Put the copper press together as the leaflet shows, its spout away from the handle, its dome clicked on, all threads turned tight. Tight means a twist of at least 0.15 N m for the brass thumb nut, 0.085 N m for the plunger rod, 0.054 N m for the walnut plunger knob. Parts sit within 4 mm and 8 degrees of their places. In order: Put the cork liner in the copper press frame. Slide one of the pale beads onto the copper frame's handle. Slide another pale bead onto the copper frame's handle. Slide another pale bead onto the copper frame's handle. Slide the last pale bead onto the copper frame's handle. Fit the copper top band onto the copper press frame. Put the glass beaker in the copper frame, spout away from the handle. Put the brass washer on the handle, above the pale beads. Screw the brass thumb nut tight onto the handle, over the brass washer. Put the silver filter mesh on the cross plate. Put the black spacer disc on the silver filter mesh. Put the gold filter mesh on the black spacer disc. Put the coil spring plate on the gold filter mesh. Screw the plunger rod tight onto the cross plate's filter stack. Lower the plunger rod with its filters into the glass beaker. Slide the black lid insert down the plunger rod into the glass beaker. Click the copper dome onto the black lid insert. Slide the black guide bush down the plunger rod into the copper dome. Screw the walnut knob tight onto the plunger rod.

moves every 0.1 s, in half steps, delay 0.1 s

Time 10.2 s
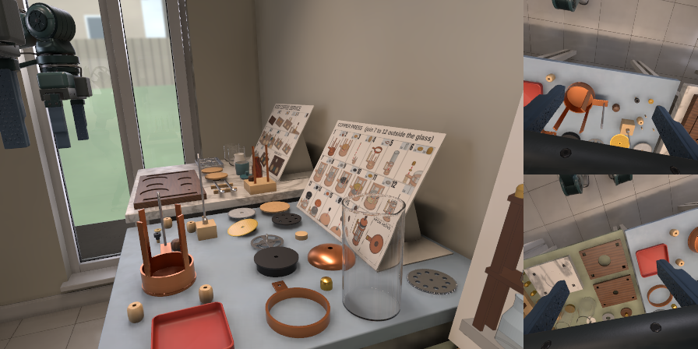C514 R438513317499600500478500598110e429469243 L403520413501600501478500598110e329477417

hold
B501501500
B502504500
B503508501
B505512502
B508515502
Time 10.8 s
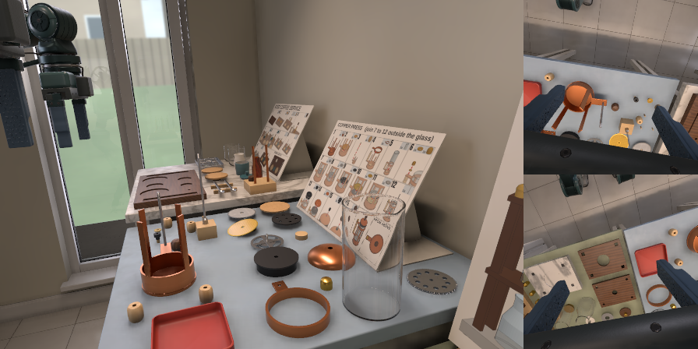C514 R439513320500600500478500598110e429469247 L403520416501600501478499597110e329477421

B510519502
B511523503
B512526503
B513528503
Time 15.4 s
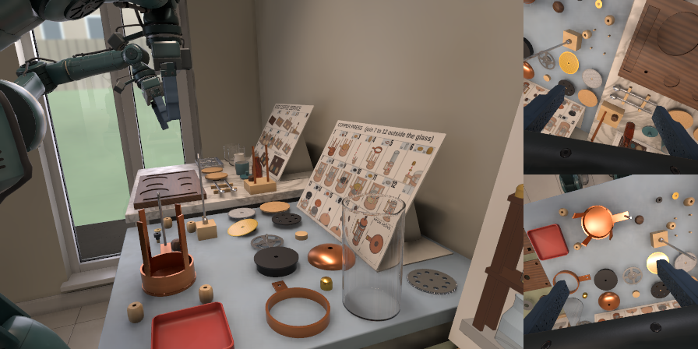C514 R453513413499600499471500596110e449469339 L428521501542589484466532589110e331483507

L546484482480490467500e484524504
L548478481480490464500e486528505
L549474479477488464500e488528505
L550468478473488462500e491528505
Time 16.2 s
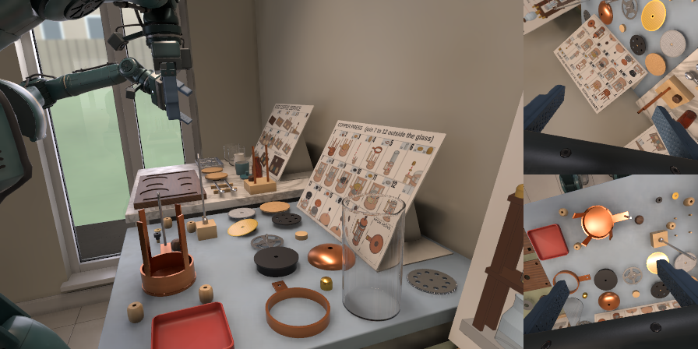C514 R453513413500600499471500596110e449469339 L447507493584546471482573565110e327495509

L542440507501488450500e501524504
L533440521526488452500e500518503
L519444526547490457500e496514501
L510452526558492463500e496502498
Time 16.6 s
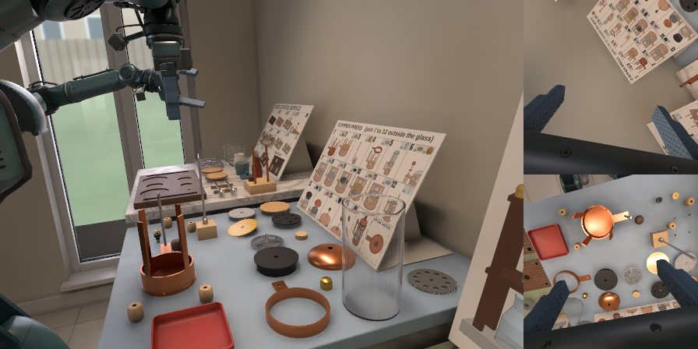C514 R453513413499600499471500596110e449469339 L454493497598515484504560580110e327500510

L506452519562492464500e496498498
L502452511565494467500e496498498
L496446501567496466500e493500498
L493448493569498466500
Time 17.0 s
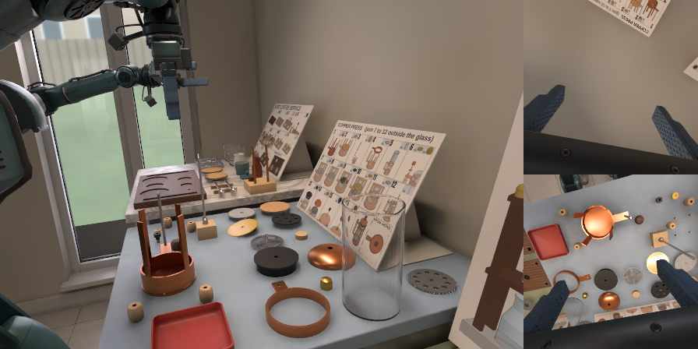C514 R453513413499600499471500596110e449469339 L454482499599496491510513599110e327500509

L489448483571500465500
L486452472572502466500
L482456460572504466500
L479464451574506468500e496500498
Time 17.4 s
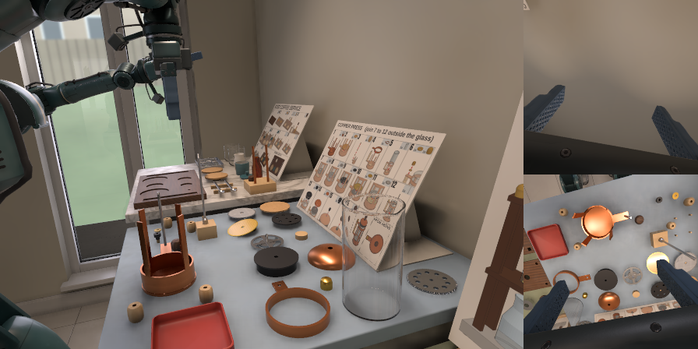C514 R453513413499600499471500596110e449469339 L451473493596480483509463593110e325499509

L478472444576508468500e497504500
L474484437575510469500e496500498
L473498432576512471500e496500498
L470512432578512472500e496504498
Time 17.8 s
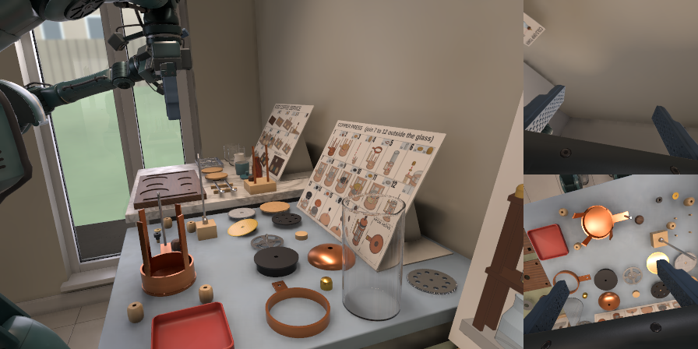C514 R453513413499600499471500596110e449469339 L446469479589474462499417556110e324499509

L470526435577514475500e496504498
L470538438579516476500e496500498
L471552442582516479500e494504500
L472562452580516481500e494506500
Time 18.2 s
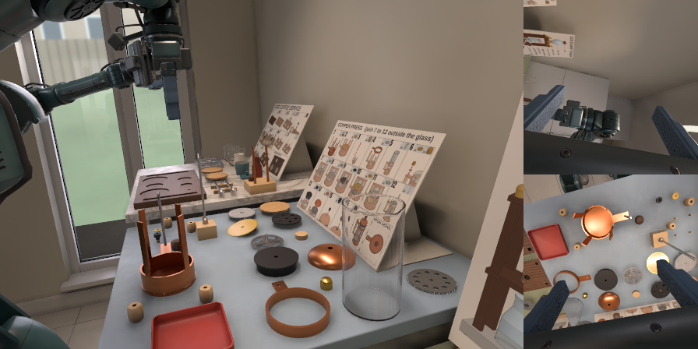C514 R453512413499600500471500596110e449469339 L439479464579492439484402493110e323500508

L475570464578516485500e494504500
L477580475578514488500e496502498
L479584489580514489500e496500498
L480586505578514491500e496502498
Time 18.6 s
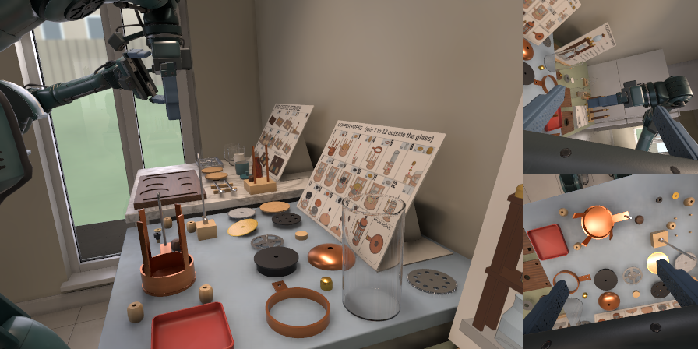C514 R453513413499600499471500596110e449469339 L435494460573519434473419447110e322501508

L481586518578512493500e496504498
L485582530577512495500e499500499
L485578543575510499500e497504500
L486572556575506502500e499502499
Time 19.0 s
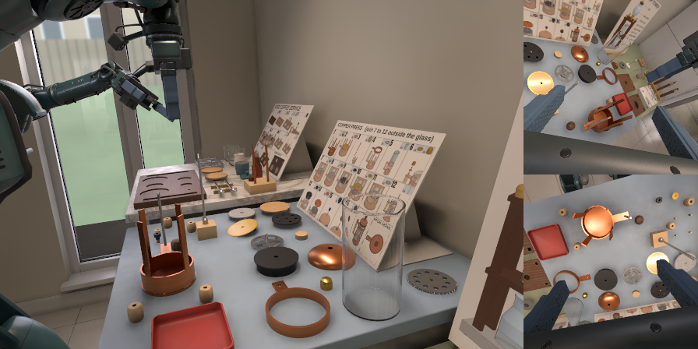C514 R453513413499600499471500596110e449469339 L431514468569555452465468412110e321501507

L490562566572504502500e500504500
L494554571565502506500e504510504
L506544568553498508500e521518511
L528532545528492510500e547526522
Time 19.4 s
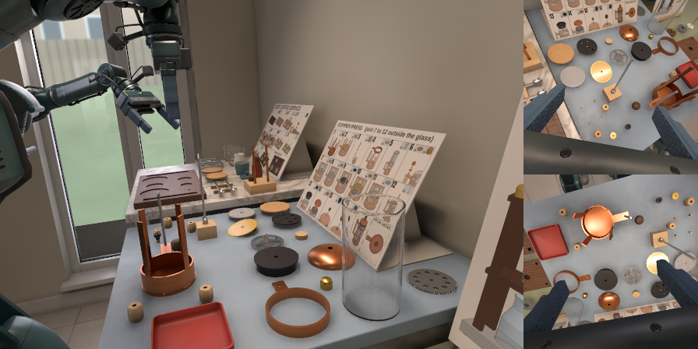C514 R453513413500600500471500596110e449469339 L430524481566572478464504407110e322503508

L548520505498486513500e575530526
L558512471478486515500e590524524
Re500500500 L557508456474486516500e591510519
L553504451480486516500e587498509
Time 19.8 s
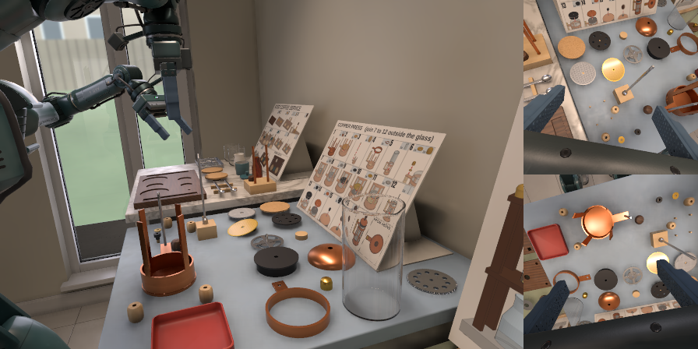C514 R453513413500600499471500596110e449469339 L443528477560577476475490404110e340508513

Re500502500 L550498451485488516500e589486505
L547500454488488519500e586480499
L543498458492486518500e581470494
L537496461498486515500e570464490
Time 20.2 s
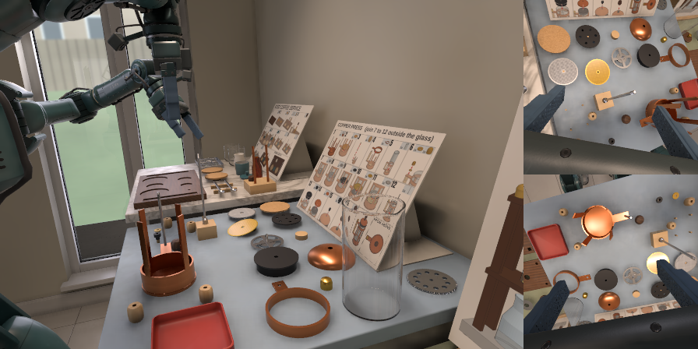C514 R453512413500600499471500596110e449469339 L453527467551582475487479403110e359504513

L533494467502486514500e561460487
L531494472504484513500e556460484
L527494476505484512500e550458481
L523492481509484510500e548456478
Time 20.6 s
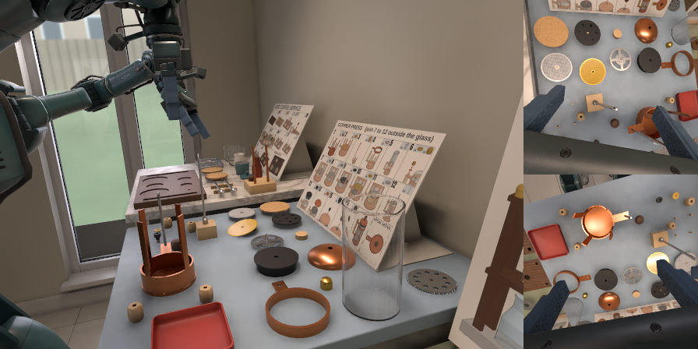C514 R453513413499600499471500596110e449469339 L459526461545588484500482402110e371495510

L522490485510484507500e541456476
L519488488510482507500e535458476
L516488494510482505500e529460476
L514488495511484503500e525462477
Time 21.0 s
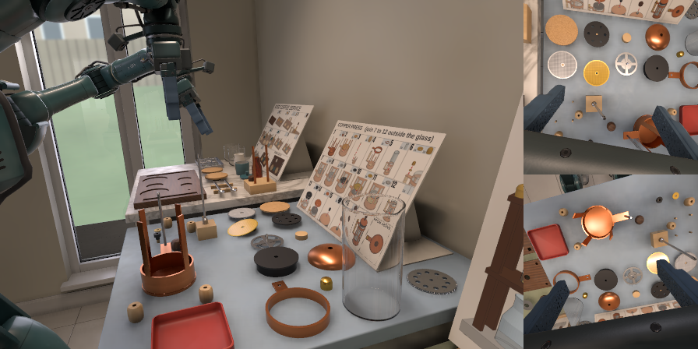C514 R453513413499600499471500596110e449469339 L463524459542591496514490401110e379486505

L513488499510486502500e521466478
L513488499510488502500e516468479
L510488502508488500500e514472479
L507488502508488500500e511476482
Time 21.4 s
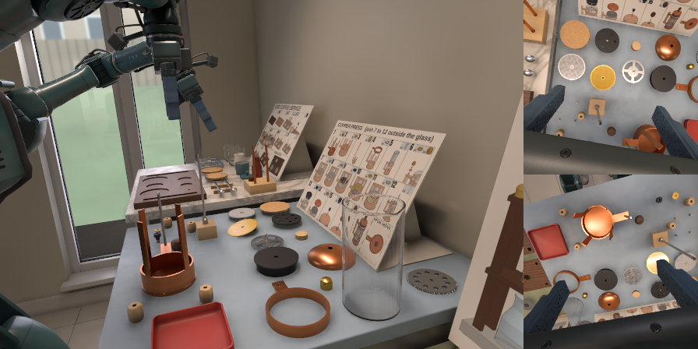C514 R453513413499600499471500596110e449469339 L465521459541591507523497403110e383479500

L506490500506490500500e509480486
L506492500504494499500e506484489
L504496502503496500500
L501498501503496500500
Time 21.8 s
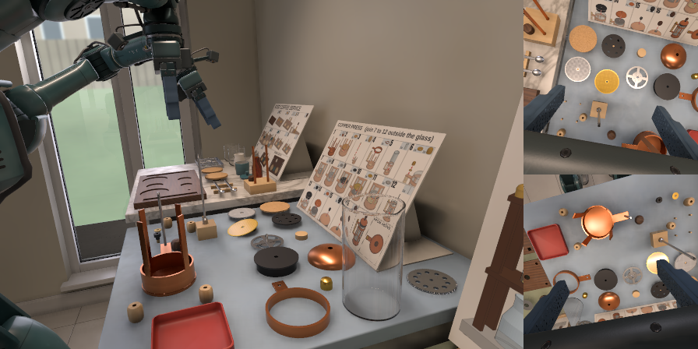C514 R453513413500600499471500596110e449469339 L466520459541591511528499404110e385475497

L500498500
hold
hold
R505500479504496496500
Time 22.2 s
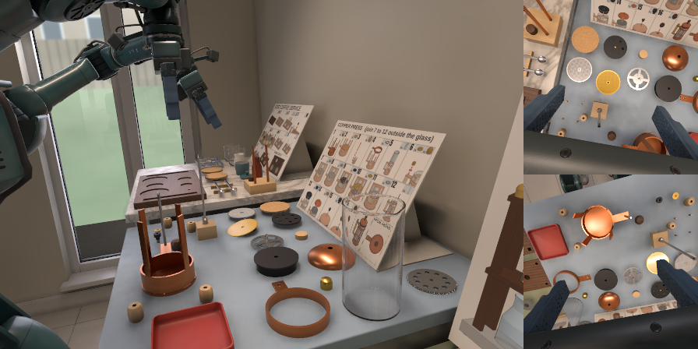C514 R453513413499600499471500596110e449469339 L466520459541591512529500404110e385475497

R512500451507490490500
R519498423512484486500
R521498407516482482500
R524500399516480479500e491516367
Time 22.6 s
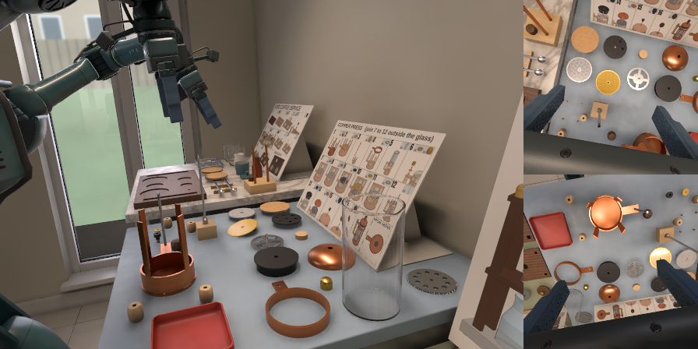C514 R457512398509599509461495592110e451470319 L466520459541591512529500404110e385475497

R524500396514480479500e480520369
R523498398512480478500
R524498396511480476500
R524500396511482476500
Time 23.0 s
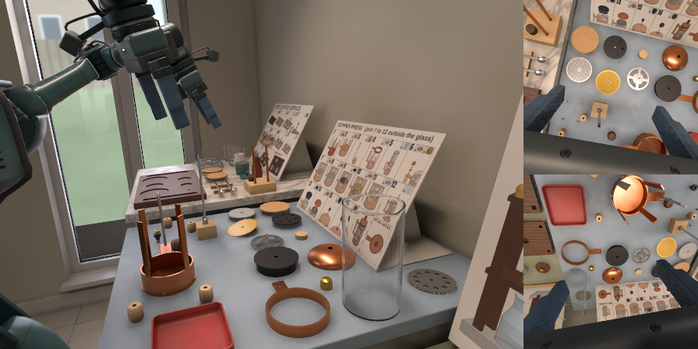C514 R462512376523595522446494584110e445478290 L466520459541591512529500404110e385475497

R524498399511482476500
R524498399511482476500
R523498400509484478500
R517498421505488482500
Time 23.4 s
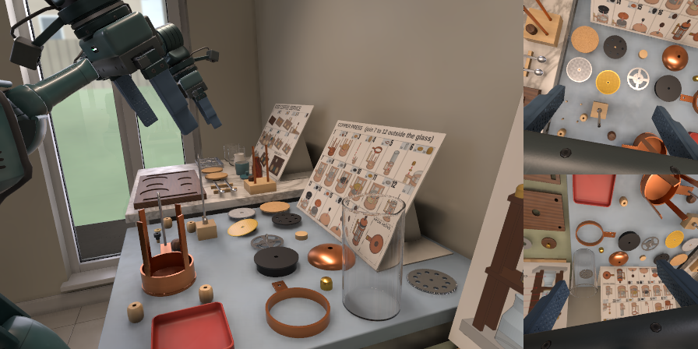C514 R467512351537586535434498575110e431492267 L466519459541591512529500404110e385475497

R512498448503492486500
R507500475502496493500
hold
hold
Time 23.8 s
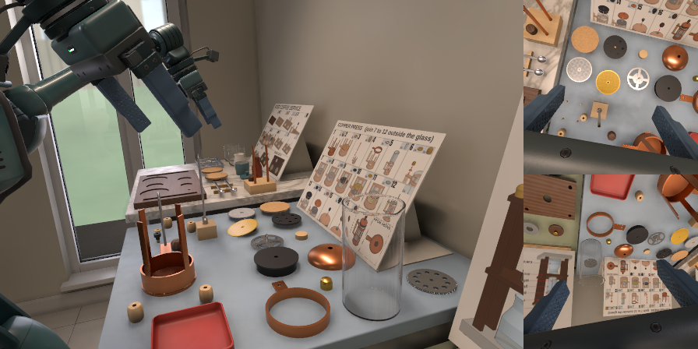C514 R469512347540584537431500573110e424497261 L466520459541591512529500404110e385475497

hold
R500496500e497490500 L500494500
R500482500e497478500 L500482500e500482500
R500466500e500464500 L500466500e500466500
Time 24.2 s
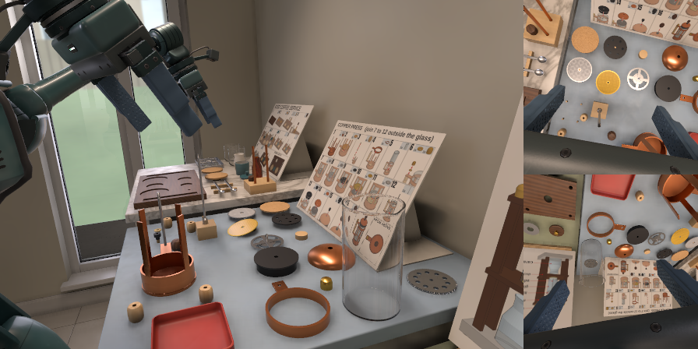C514 R469510347540584537432500573110e424495261 L466518459540591512529500404110e385473497

R500456500e500456500 L500456500e500456500
R500448500e501452501 L500448500e499454499
R500450500e503456503 L500450500e499456499
R500460500e501460501 L500460500e500460500
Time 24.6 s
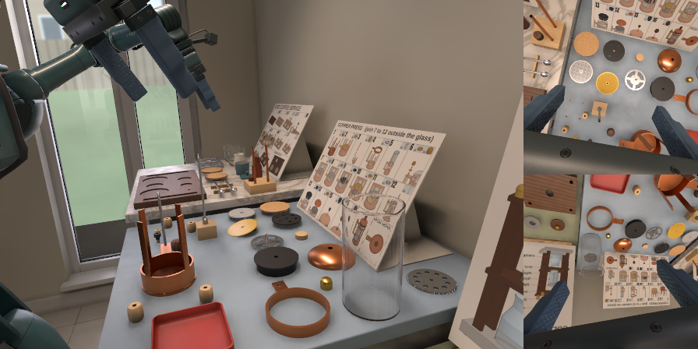C514 R469498347540584537432500573110e424485262 L466506459541591512529500404110e385464497

R500464500e500462500 L500464500e500460500
R500470500e497464497 L500470500e500462503
R500484500e497476497 L500484500e500476503
hold
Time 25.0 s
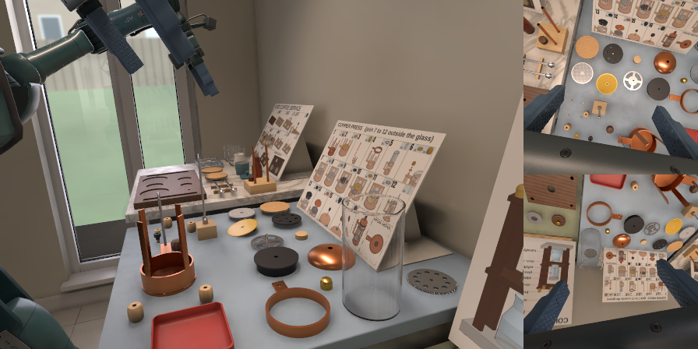C514 R469493347540584537432500573110e424477261 L466501459540591512529500404110e385456497

R500500500
hold
hold
hold
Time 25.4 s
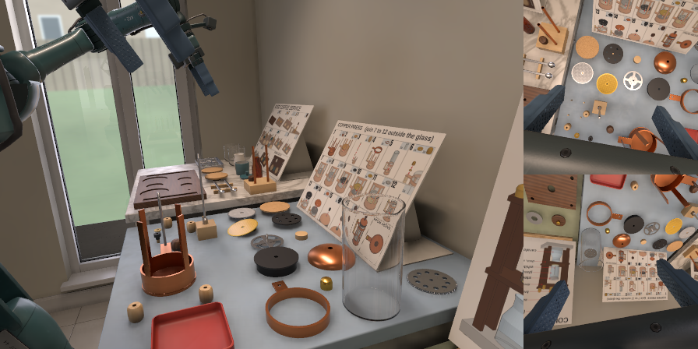C514 R469493347540584537432500573110e424478261 L466501459541591512529500404110e385456497

B505503500
B513509500
B519514500
B518513500
